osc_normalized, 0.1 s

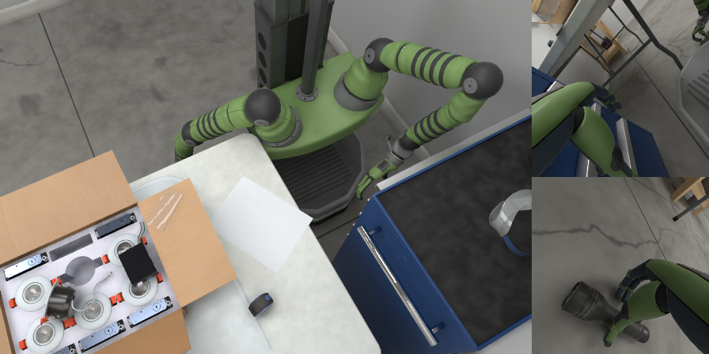R -184 -618 24, -27 2 -96, 55 -82 -17, 56, tips 15 5 146, 23 76 144, 7 76 143. L 386 83 542, 25 -12 -96, -5 99 -13, 118, tips 15 27 141, 23 -110 144, 6 -110 144. Camera 768 -586 2061, -37 19 -91, 46 89 0

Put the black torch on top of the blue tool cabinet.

[0.000, 0.000, 0.000, 0.000, 0.000, 0.000, 0.06, 0.000, 0.000, 0.000, 0.000, 0.000, 0.000, 0.000, 0.000, 0.000, -0.002, 0.000, -0.002, 0.000, 0.000, 0.000, -1.00, 0.000, 0.000, 0.000, 0.000, 0.000, 0.000, 0.000, 0.000, 0.000]
